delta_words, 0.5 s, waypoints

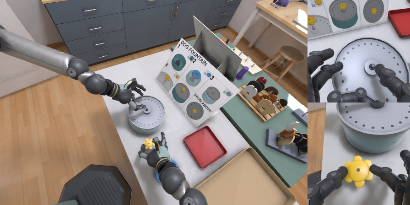R 36 656 161, -29 71 64, 91 0 41, 36, tips 0 -28 144, 23 76 146, 0 26 146, -23 76 146. L -9 584 357, 73 67 16, 20 1 -98, 53, tips 0 37 145, 23 -49 147, 0 -34 147, -23 22 97. Camera 1522, 7 86 51, 100 -9 0

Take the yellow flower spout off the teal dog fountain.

R right 1 down 52 near 9 tipaway 0 close 15t500514496i500500500m500477492r500501500 L right 12 down 2 near 24 cw 1 close 1t500500500i500500500m500500500r500500500
